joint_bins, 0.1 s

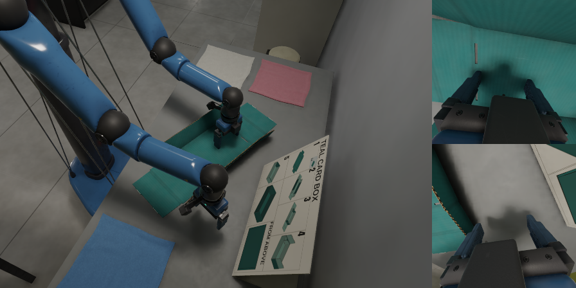R joints 8 36 59 0 -95 -72, 630 -294 63, -1 0 -100, 90 -45 -1, 94. L joints -18 29 61 0 -90 -10, 581 51 15, 1 0 -100, -47 -88 0, 94. Torso joints 704. Base. Camera 721 -658 934, -15 58 -80, 94 33 6

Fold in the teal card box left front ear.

128 128 128 128 128 128 255 128 128 128 128 128 128 255 128 128 128 128
